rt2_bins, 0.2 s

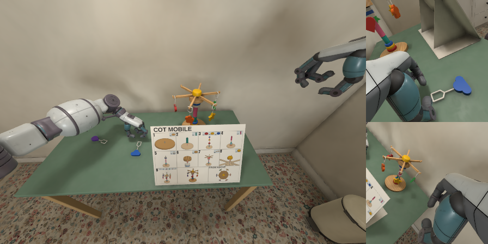R 571 -438 445, 0 0 -100, 92 39 0, 17, tips 24 32 133, 26 84 135, 9 54 93. L 734 258 44, -22 -2 -98, 4 100 -3, 16, tips 24 -33 133, 25 -84 136, 9 -54 93. Base. Head -2 43. Camera 229 -4 643, 73 -3 -69, -4 -100 0

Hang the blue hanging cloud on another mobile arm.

0 128 128 128 128 128 128 219 128 128 128 128 128 128 128 128 128 119 128 109 128 128 128 221 128 128 128 128 128 128 128 128 128 128 128 128 128 128
